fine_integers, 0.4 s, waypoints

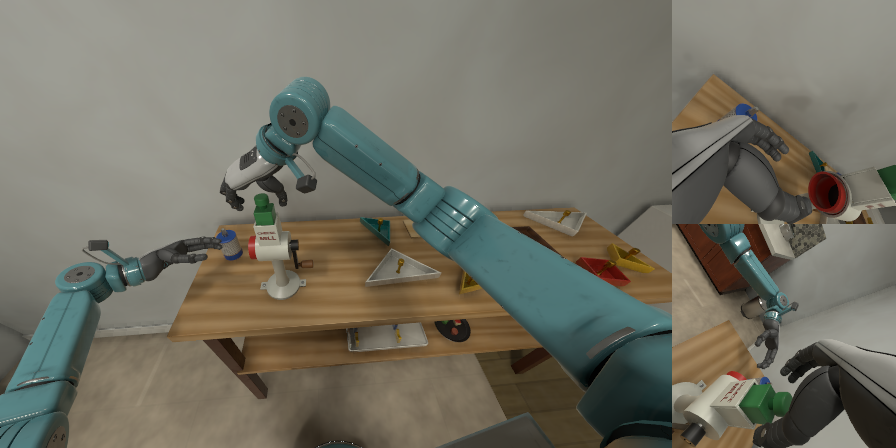R 531 39 313, 37 -6 -93, 16 99 0, 72, tips 15 3 124, 21 90 125, 4 90 125. L 570 193 169, -17 -99 0, -91 15 38, 62, tips 15 -9 124, 21 -85 126, 4 -85 125. Base. Head -14 41. Camera 127 -20 583, 73 -18 -66, -24 -97 0
53083,3885,31278,2178,27498,-451,7178,1505,325,12408,2094,9008,12540,383,8998,12503,56988,19345,16940,12705,-10165,7892,6170,1483,-863,12403,2136,-8539,12552,438,-8528,12548,0,0,0,-2449,7157

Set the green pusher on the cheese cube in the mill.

50851,-1236,34455,2189,27503,-464,7189,1523,376,12399,2087,8990,12533,388,9019,12505,56988,19332,16942,12686,-10144,7907,6168,1488,-853,12403,2132,-8561,12551,444,-8489,12550,4,-19,-2,-2442,7157
